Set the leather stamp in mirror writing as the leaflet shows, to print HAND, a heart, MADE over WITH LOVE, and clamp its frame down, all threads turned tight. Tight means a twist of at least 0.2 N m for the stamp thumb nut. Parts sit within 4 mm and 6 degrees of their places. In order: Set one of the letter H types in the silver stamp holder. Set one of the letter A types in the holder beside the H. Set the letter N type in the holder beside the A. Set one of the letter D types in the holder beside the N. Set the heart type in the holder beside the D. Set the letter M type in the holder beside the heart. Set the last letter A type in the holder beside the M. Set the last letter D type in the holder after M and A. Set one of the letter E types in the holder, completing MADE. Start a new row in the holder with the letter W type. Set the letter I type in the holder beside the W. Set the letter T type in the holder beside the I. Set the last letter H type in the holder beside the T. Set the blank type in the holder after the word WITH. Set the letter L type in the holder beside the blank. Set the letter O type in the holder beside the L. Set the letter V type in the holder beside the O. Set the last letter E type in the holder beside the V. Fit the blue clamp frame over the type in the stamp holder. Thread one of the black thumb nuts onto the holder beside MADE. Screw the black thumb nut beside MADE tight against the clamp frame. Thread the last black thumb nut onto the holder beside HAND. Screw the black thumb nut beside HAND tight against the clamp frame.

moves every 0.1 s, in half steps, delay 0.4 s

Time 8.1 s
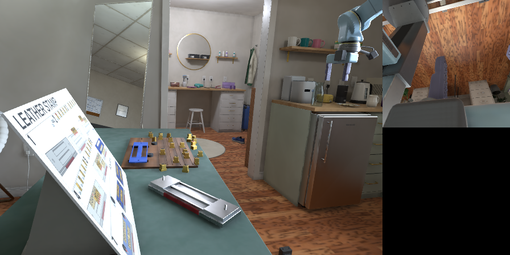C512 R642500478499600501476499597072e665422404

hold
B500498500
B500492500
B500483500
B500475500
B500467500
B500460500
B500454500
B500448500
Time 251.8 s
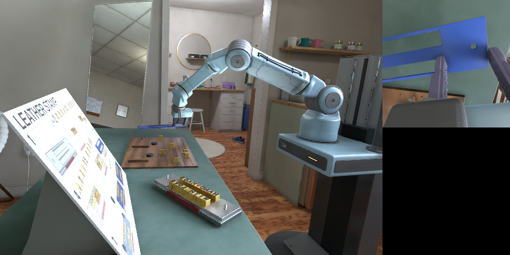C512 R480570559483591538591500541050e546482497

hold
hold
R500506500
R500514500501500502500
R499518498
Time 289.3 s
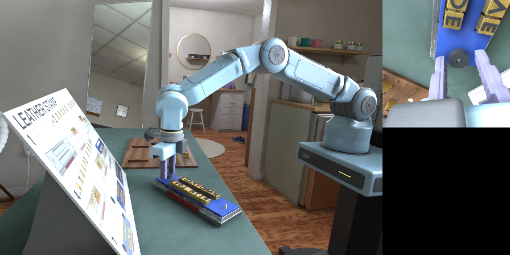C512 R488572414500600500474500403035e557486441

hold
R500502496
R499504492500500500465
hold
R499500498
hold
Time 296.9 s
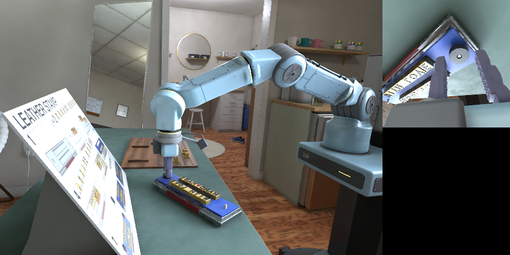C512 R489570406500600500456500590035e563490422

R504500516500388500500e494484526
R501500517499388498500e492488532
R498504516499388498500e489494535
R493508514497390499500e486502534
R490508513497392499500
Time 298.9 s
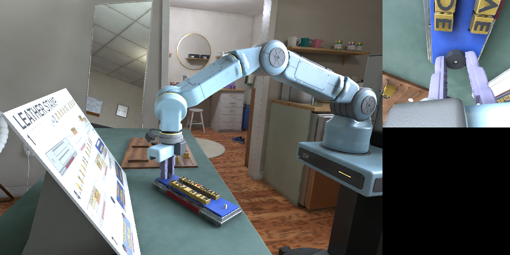C512 R488572412500600501451500413023e558487438

R508502492500586500500
R507502491500606500500
R506502489501610502500
R504502490501608502500
R503502488500610500500
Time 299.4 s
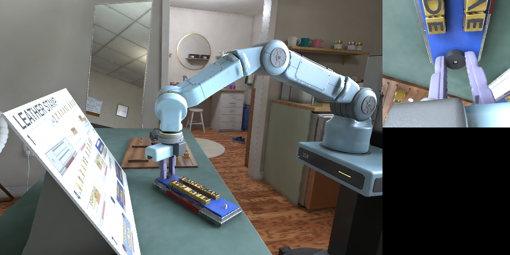C512 R489572411500600500425500434023e558487436

R500502489500610500500
R497502488502610499500e511520465
R496502491502610499500
R494502492502610499500
R492502492501610502500
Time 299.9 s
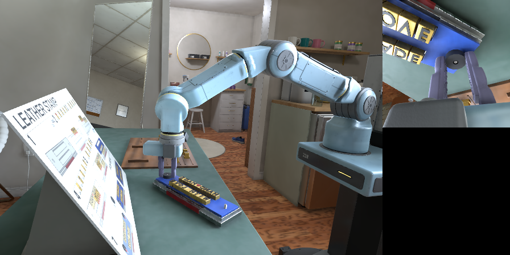C512 R489572408500600499405500530023e561488429

R491502495501610502500
R490502498502610499500
R491502499502610499500
R492502501500610500500
R491502504500612500500
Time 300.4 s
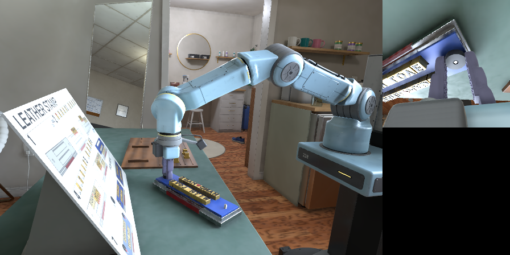C512 R487572406500600499477501597023e563493422

R492502506500610500500
R494502507500610500500e503522486
R494502507500610500500e505524485
R497502508503610501500
R499500509503610501500
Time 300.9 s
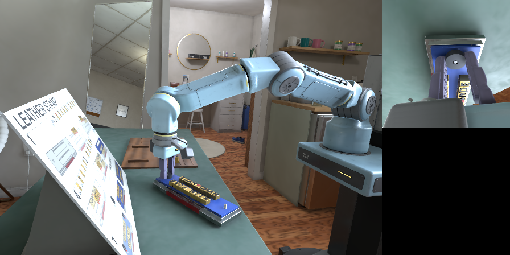C512 R484573407500600499572501569023e562499419

R502500510500610500500
R504500509500612500500
R506500508501612502500
R508500508501612502500
R509500505501614502500
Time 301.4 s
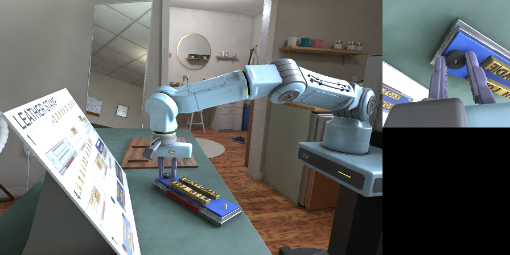C512 R484573410500600500597500474023e564504416

R510500504501612502500
R507500501501574502500
R504500500500532500500
hold
hold
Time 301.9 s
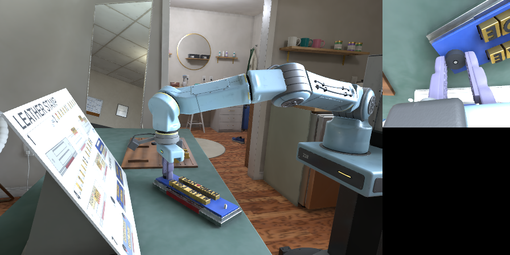C512 R486573412500600500527500404023e566506411

R502500499500502500510
hold
hold
hold
hold
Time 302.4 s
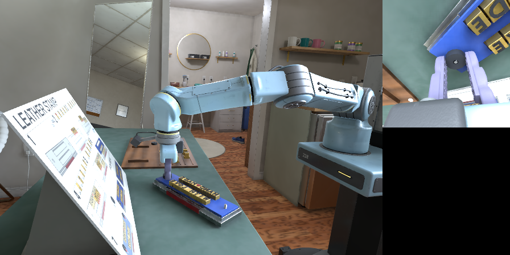C512 R486573412500600500514500401025e567506410

R500496500e503506497
R500488500e501502497
R500480500e501488502
R500472500e503484501
R500462500e502478504
R500458500
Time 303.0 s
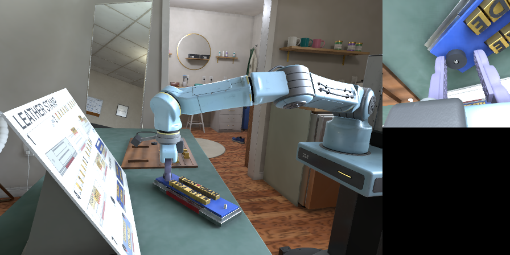C512 R487572412500600501513501401034e567507409

R499462503
R500476500
R500490500
R500498500
hold
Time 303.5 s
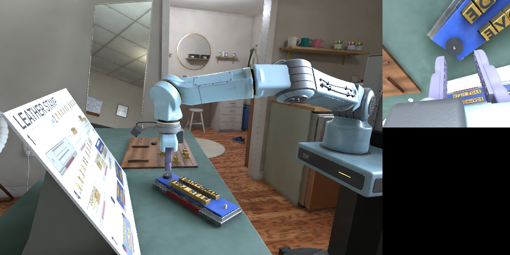C512 R487563412500600500514500401034e568501410

R500500500
B500499500
B500492500
B500479500
B500464500
B500453500
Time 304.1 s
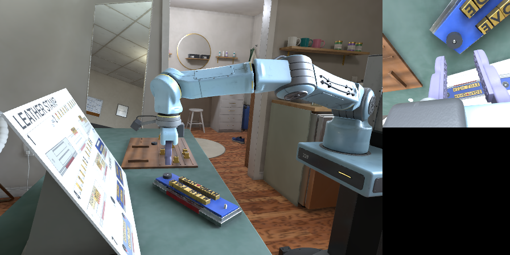C512 R486561412500600500514500401034e568500411

B500447501
B500446501
B500450501
B500461500
B500474500
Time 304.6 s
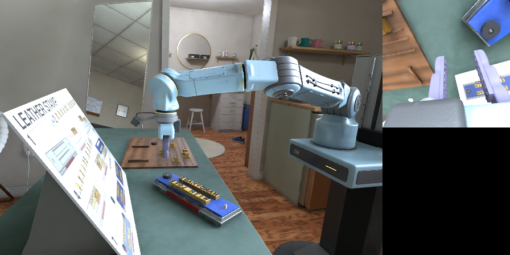C512 R482561431500600500514501401034e563500429

hold
hold
hold
hold
hold
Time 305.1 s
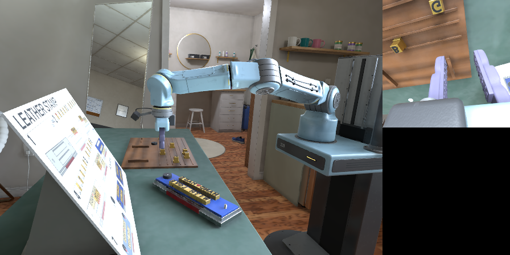C512 R477561449500600500514500401034e559500447

hold
R499500507500490500500
R495500515500478500500
R490500528500460500500
R487500540500442500500
